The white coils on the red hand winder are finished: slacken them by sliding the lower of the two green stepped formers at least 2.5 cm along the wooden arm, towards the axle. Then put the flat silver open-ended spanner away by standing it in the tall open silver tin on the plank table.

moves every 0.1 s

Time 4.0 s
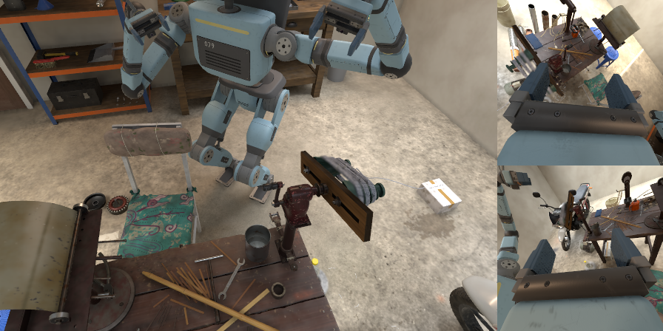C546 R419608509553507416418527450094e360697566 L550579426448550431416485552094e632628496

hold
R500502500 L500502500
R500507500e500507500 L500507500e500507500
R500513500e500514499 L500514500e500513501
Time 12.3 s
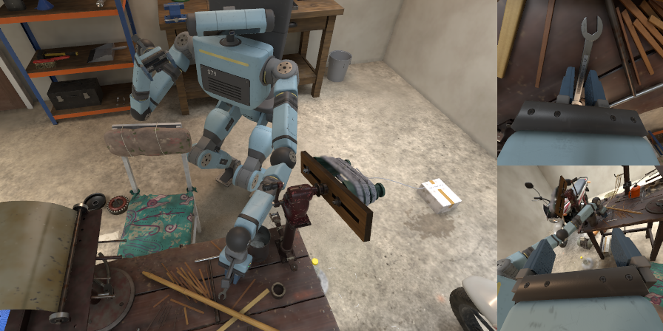C546 R419643509553507416418527450094e360732566 L489745352488597477411500545011e536707453

hold
hold
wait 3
L500490499
L497476499
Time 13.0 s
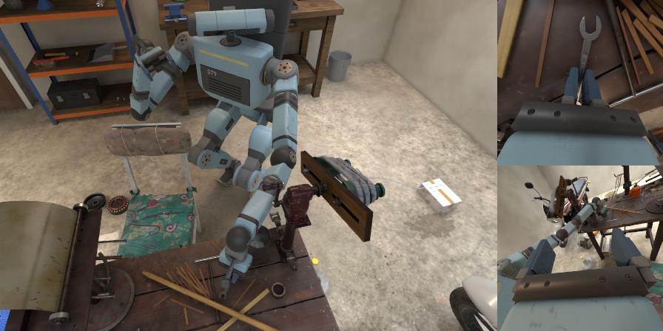C546 R419643509553507416418527450094e360732566 L489745352488597477411500545011e536707453

L486470503495501501500
L474475511491503504500
L470483524491510510500e519530510
L471484538492517515500
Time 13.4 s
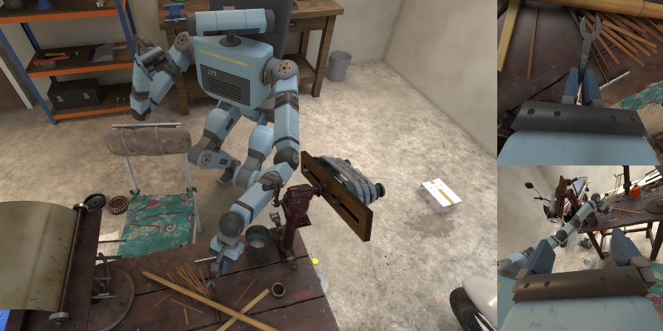C546 R419643509553507416418527450094e360732566 L479733357479593469414498551011e541712454

L474479549494523519500
L476474554496526521500
L477473556497527522500
L478473557497528522500e514528518
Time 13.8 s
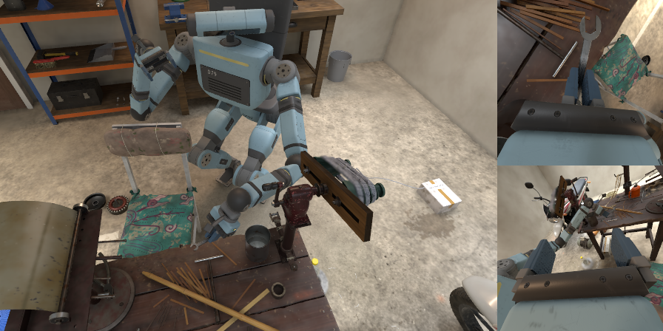C546 R419643509553507416418527450094e360732566 L468722380443579476441481579011e554726462

L479472558497529522500e506526518
L479471558497528522500e500523516
L481468558498528522500e495520514
L483466557500527521500e489517512
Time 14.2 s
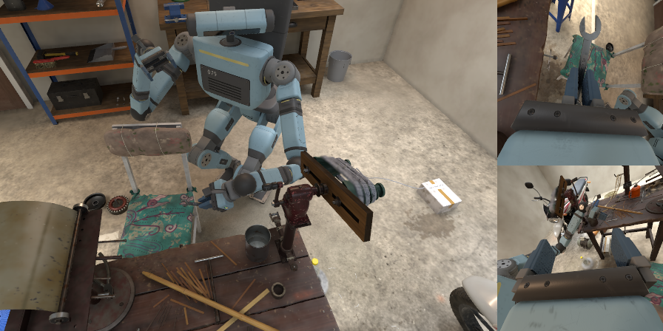C546 R419643509553507416418527450094e360732566 L460710406416555504486473595011e555736469

L485463556502526520500e483514509
L487460555503526520500
L491457552505526520500
L497454549507526519500
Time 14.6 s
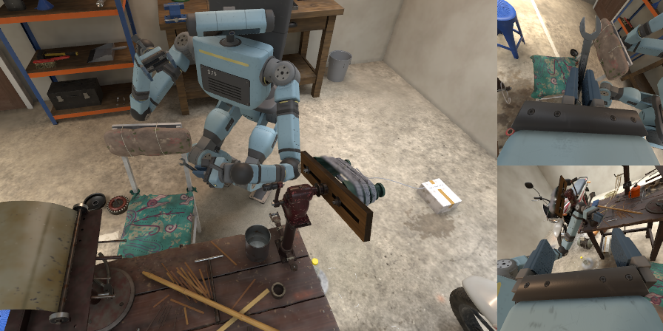C546 R419643509553507416418527450094e360732566 L455693430412528539531471591011e546741472

L509451542509527518500
L522450534510528518500e471498499
L534451525512529518500
L543451517513529517500
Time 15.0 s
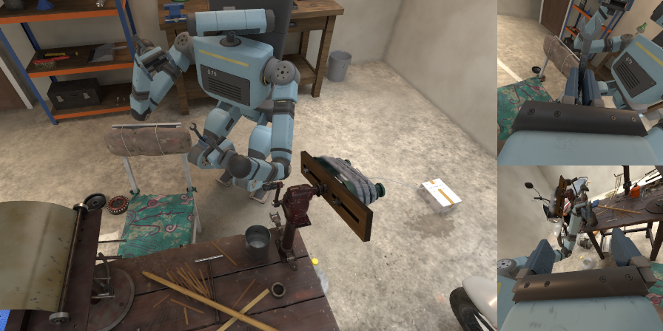C546 R419643509553507416418527450094e360732566 L464671445432498573571473565011e535741472

L550453511514529516500
L553454508514529516500
L553455507514528515500
L554455506513528515500
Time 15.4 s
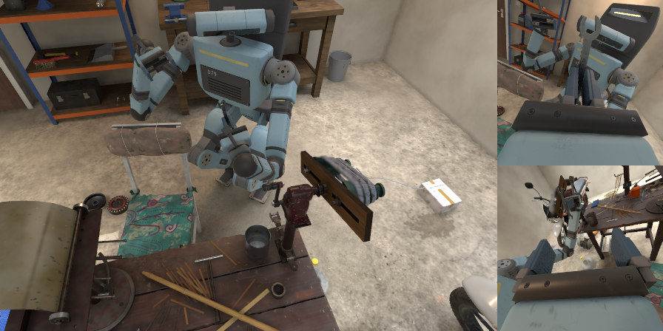C546 R419643509553507416418527450094e360732566 L486651449471470591595482525011e528737470

L554455505513529516500
L554457502514529515500
L551465495513530515500
L549474487511531515500e468491503
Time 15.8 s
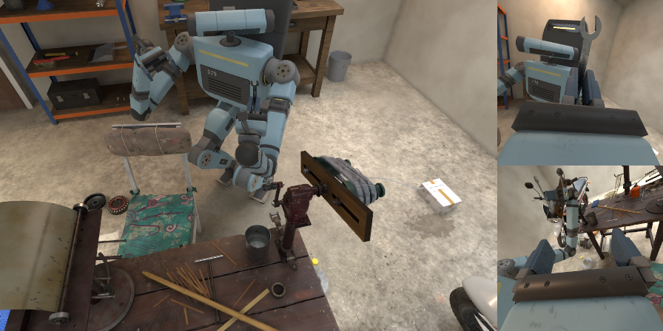C546 R419643509553507416418527450094e360732566 L509634450518452586598504481011e519734470

L543487477508532515500
L537500467506532515500
L530512458503531514500
L524520454501530513500
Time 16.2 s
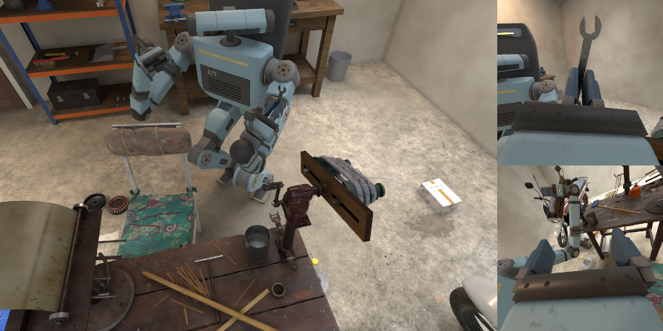C546 R419643509553507416418527450094e360732566 L524632439559452565580524445011e507730472

L520522455501527512500
L517522458500524511500
L514520463500521510500
L512517467500519509500
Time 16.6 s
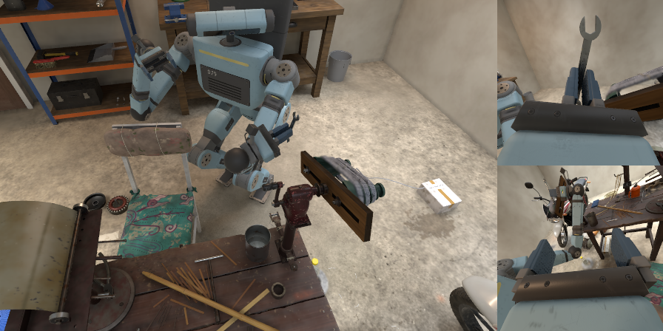C546 R419643509553507416418527450094e360732566 L533642419587466535546535418011e501728474

L510514472500516507500
L508511477500513506500
L506509482501510505500
L503507487500508503500
